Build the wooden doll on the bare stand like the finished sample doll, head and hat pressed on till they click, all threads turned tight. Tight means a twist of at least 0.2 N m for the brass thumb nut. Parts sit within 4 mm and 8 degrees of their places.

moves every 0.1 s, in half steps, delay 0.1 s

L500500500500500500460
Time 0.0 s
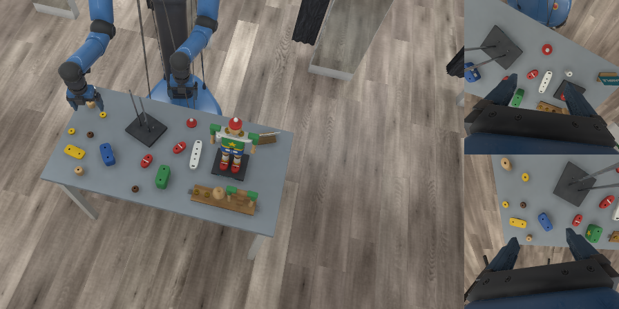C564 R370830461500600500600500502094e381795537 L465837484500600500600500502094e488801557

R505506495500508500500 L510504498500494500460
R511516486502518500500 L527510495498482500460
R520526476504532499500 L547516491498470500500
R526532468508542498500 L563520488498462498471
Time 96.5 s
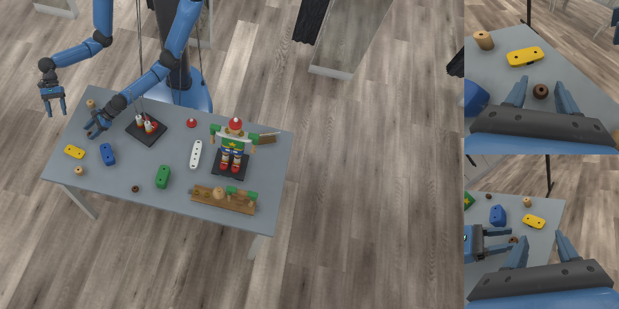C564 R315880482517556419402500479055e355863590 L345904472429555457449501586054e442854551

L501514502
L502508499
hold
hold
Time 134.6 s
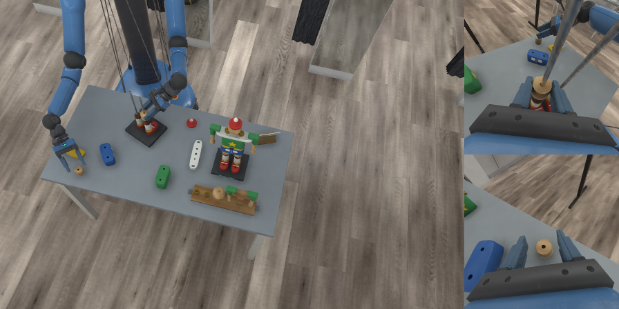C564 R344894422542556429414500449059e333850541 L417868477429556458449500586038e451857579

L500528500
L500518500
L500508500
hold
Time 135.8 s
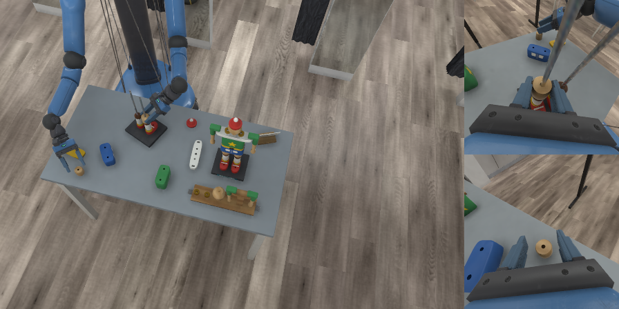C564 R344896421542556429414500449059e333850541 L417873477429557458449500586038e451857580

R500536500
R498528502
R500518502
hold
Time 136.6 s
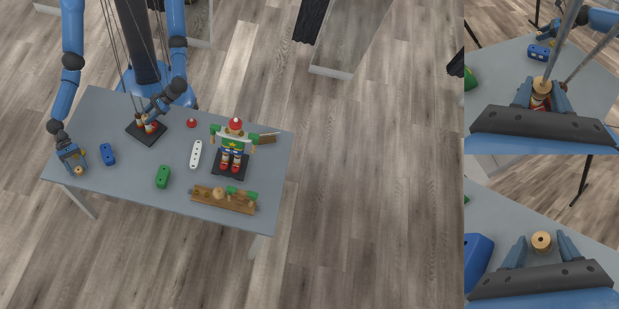C564 R344905421543556429414501449059e333848538 L417873477429557458449500586038e451857580

hold
R500498500500500500460
R500498500500500500490
R500500500500500500490
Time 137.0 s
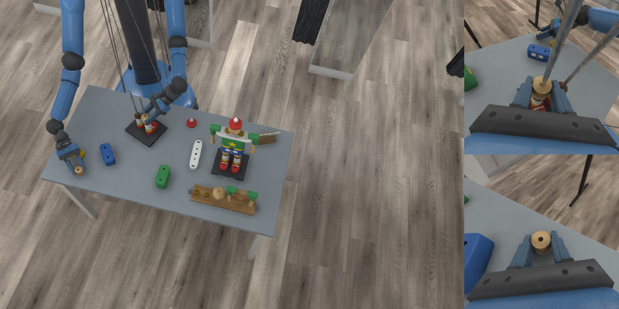C564 R344905421543556429414501449038e333848538 L417873477429557458449500586038e451857580

R500500500500500500490
hold
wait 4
R500484502 L500500500500500500510
R502468504
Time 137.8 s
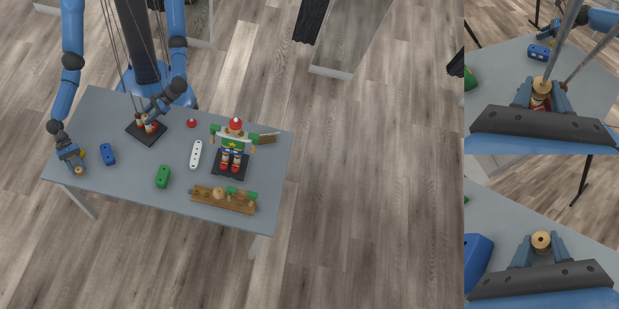C564 R344903421543556429414501449038e333848539 L417873477429557458449500586038e451857580

R511452511500498500500
R525442521500494500500
R538428532500490500500 L500498502
R548420545498488500500 L500498502
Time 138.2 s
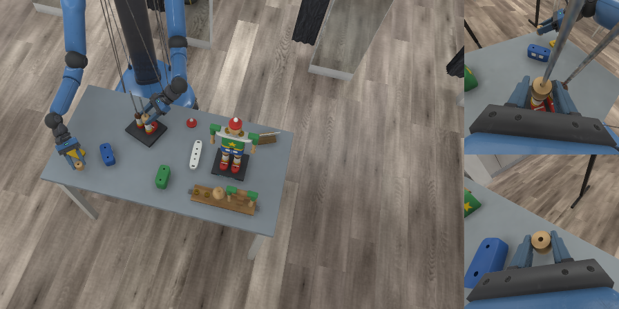C564 R348893425545556430416500446038e334852543 L417873477429557458449500586048e451857580

R557414553498486500500
R563414557500486498500 L502498502
R565412558500486498500 L512492507
R565414560500484500500 L523486515
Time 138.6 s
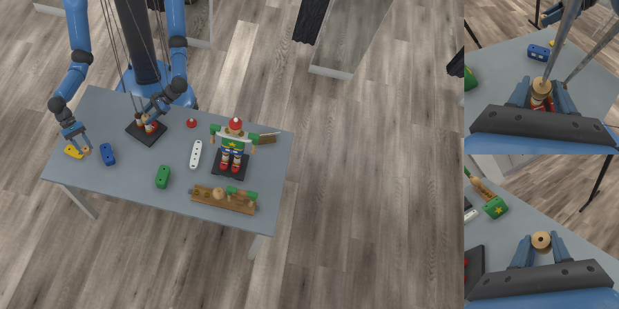C564 R362872438552556435422500438038e339858553 L418872478429557458449500586048e451857580

R563414561500486500500 L535478522
R563412561500486498500 L543472524500498502526
R563412561500486498500 L551472521
R561412561500486500500 L557478511500496500500
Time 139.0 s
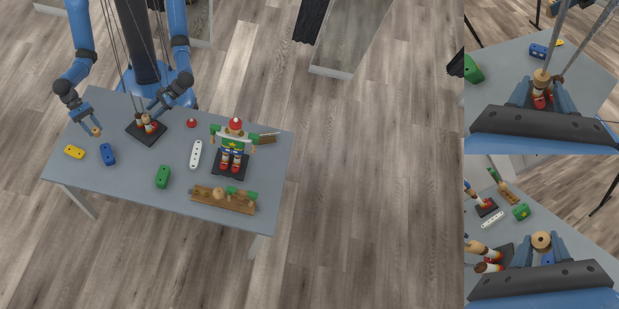C564 R375853451558556440428500430038e342859556 L427867483429556457448500585048e454858583

R559412563500486500500 L569484490500490500500
R561412563500486498500 L584490472500486500500
R563414563500484498500 L600490463500482500500
R565418566500482500500 L612490460500480500500
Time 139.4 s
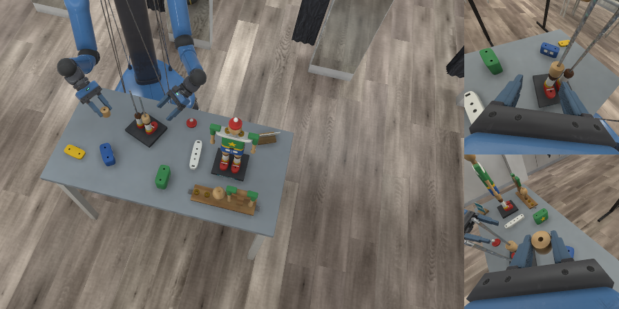C564 R388834465564555446435500424038e346858553 L446864478434556450440500580074e460856579

R567426566500482500500 L616488460500480500500
R569438566500482500500 L616486462500480500500
R563456559502482500500 L606486468500482500500
R553472549502484500500 L592488473500484498500
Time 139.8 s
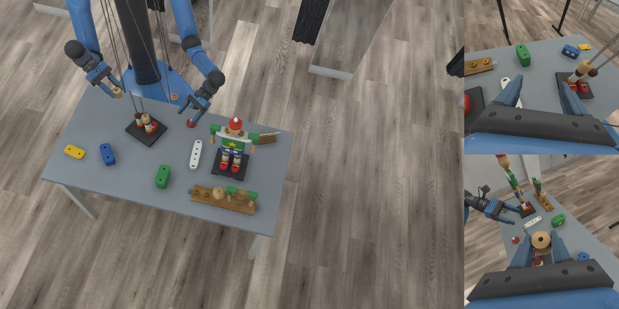C564 R402821480569556455446500416038e352855549 L471861470441556441429499570074e470850573

R542492536500488498500 L571490478500486498500
R531508524500492498500 L551492483500490500500
R515520513500494500500 L526494491500494500500
R504524504 L508498498
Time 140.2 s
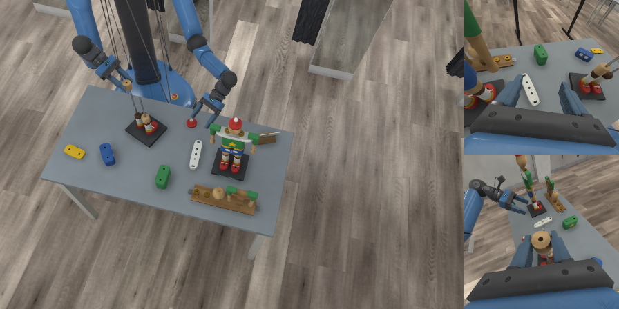C564 R409822485573556460451500413038e354856551 L483859466446556437424499565074e476846570

R498516502
hold
hold
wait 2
R502500498
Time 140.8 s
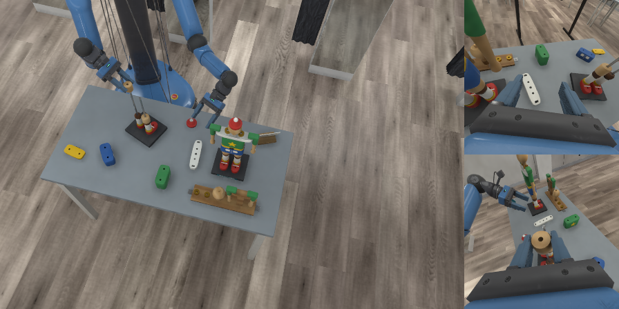C564 R409824485573556460452500412038e354857553 L483860466446556437424500565074e475846570

R502504500
R500506500
R500508500
R500510500
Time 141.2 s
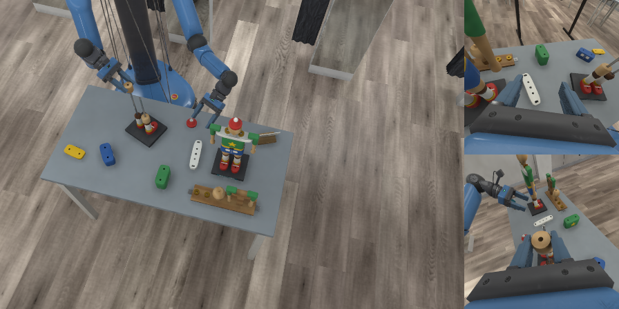C564 R409825485573556460452500412038e354857553 L483860466446556437424500565074e475846570

R500510502
R500512500
R500510500
R500510500
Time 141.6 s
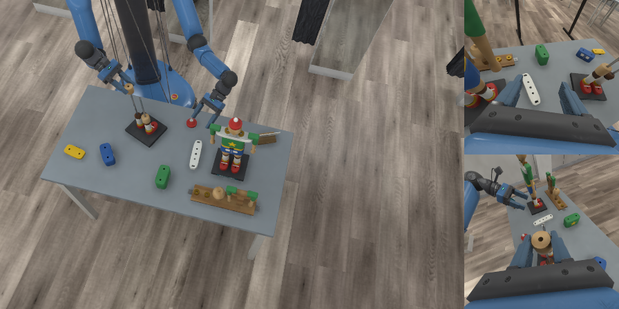C564 R409828485573556460452500412038e353858555 L483860466446556437424500565074e475846570

R500508502
R500508502
R500508500
hold
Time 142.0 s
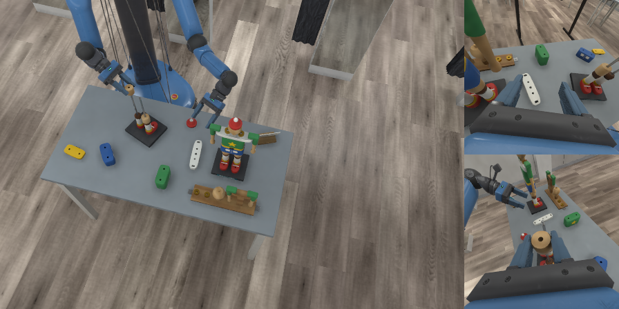C564 R409830485573556460452500412038e353859557 L483860466446556437424500565074e475846570

hold
hold
R500514500
R500532500
R500546500
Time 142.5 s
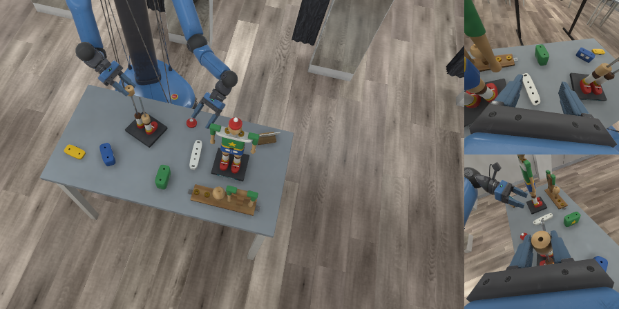C564 R409832485573556460452500412038e352860560 L483860466446556437424500565074e475846570

R500556500
R500570500
R500580500
R500586500
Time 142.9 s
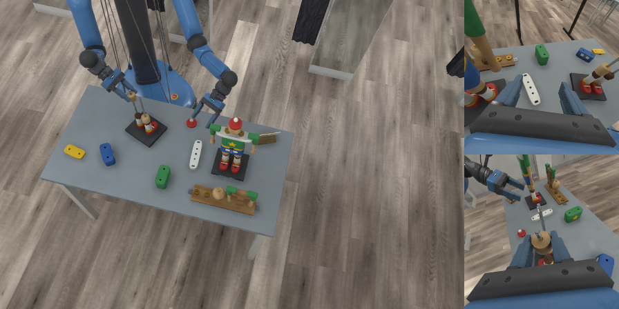C564 R409846485573556460452500412038e349864570 L483860466446556437424500565074e475846570

R500586500
R500578500
R500566500
R500554500
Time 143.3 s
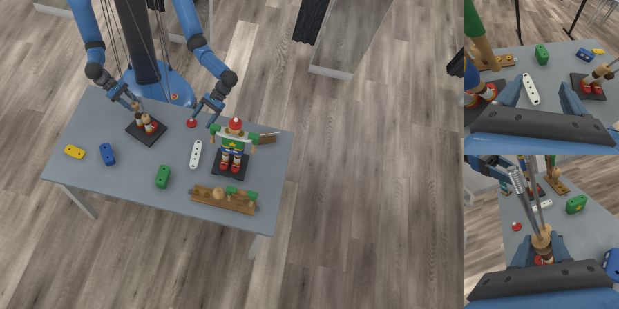C564 R409864485573556460452500412038e346866579 L483859466446556437424500565074e475846570

R500542500
R500528500
R500518500
R500508500
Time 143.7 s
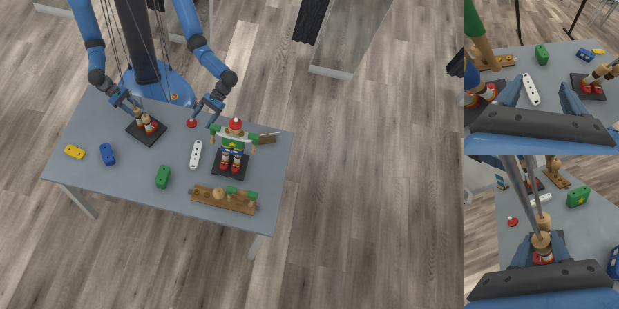C564 R409872485573556460452500412038e346866581 L483860466446556437424500565074e475846570

hold
hold
R500498500500500500510
hold
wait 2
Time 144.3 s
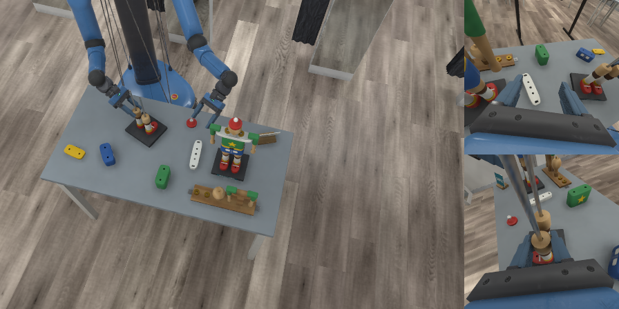C564 R409873485573556460452500412043e346866581 L483860466446556437424500565074e475846570

hold
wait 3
R496496504
R485490509
R471484514
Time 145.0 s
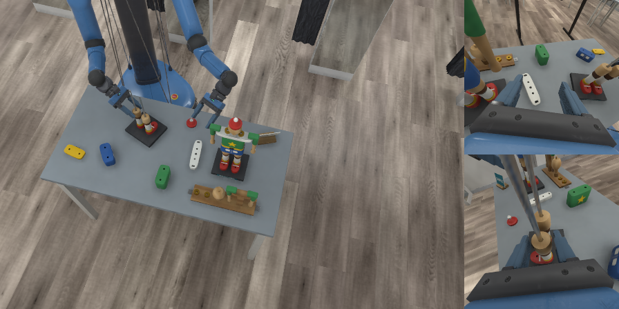C564 R409872486573556460452500412048e345866582 L483860466446556437424500565074e475846570

R461476520
R457476522500502500528
R457478518
R456490504500506500500
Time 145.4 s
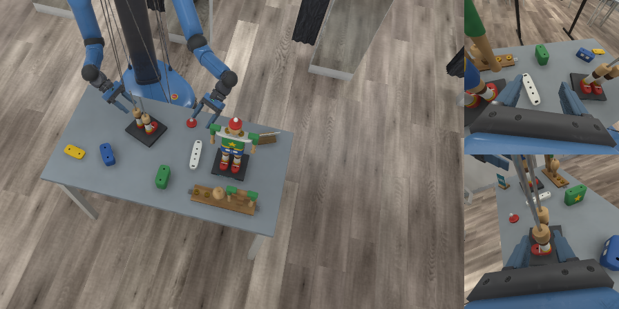C564 R400868490572556459451500413048e344866586 L483860466446556437424500565074e475846570

R455506486500512500500
R454518466500518502500
R455530444500524502500
R454538423500530500500
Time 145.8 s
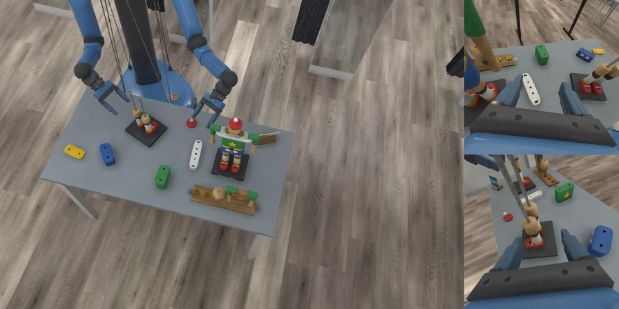C564 R390870485567556452442500419076e343866587 L483860466446556437424500565074e475846570

R457542406500536500500
R459542396500542500500
R460540394500544500500
R461536400500542500500
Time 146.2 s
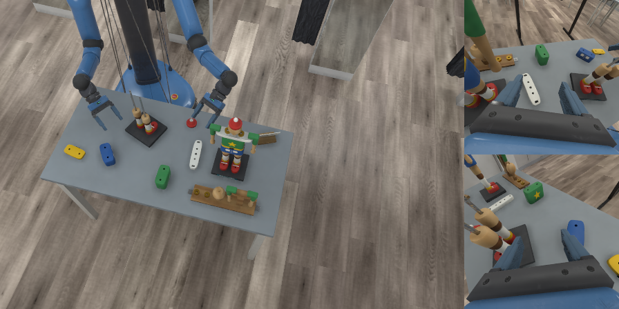C564 R381879464552556435422501438076e344865578 L483860466446556437424500565074e475846570

R467530412498538500500
R474528433498530502500
R480530453498522502500
R487530471500514500500
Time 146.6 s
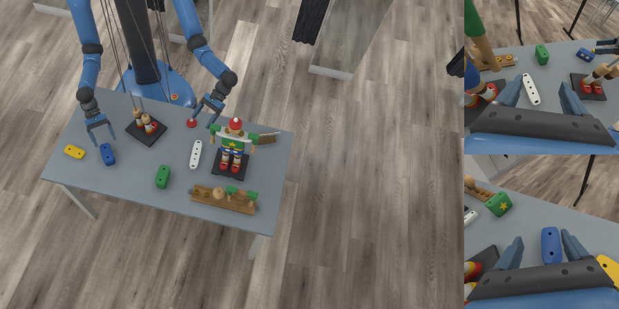C564 R374886447534556424409500459076e345864570 L483860466446556437424500565074e475846570

R495530490
R500522500
R500510502
hold
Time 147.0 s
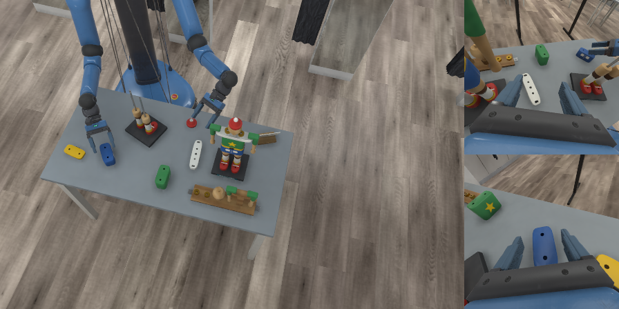C564 R373892444531556423407500463076e345864569 L483860466446556437424500565074e475846570

R500500500
hold
R500508500
R500522502
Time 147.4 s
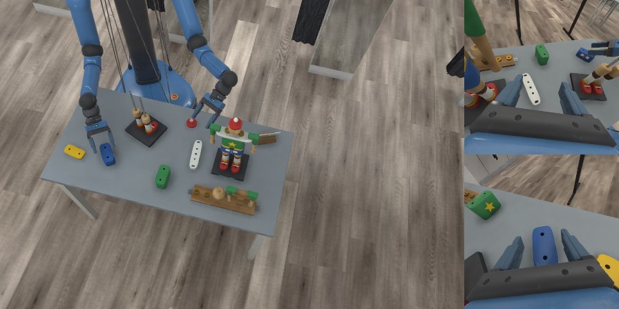C564 R373892444531556423407500463076e345864569 L483860466446556437424500565074e475846570

R500534502
R500540502
R500540502
R498534500
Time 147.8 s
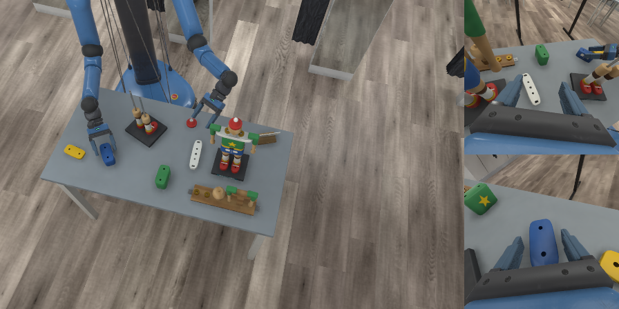C564 R373901445531556423407500463076e345864569 L483860466446556437424500565074e475846570

R500526500
R500518500
R500510500
hold
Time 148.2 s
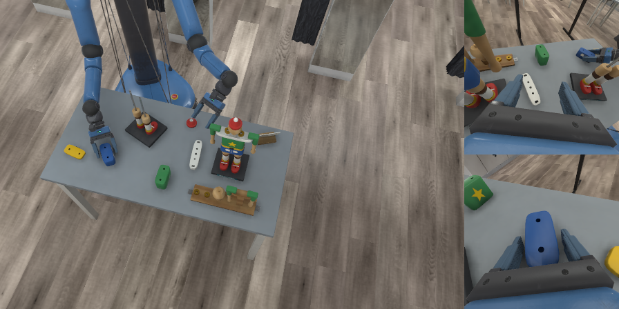C564 R373905444531556423407500463076e345863569 L483860466446556437424500565074e475846570

hold
R500500502500500500460
R500500502500500500460
R500500500500500500460
R500500500500500500460
R500498500500500500460
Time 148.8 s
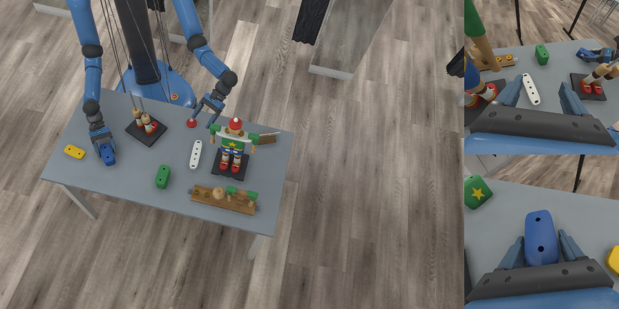C564 R373905445531556423407500463056e345863569 L483860466446556437424500565074e475846570

R500498500500500500490
R500498500500500500490
R500500500500500500490
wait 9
R500484502
R502466502
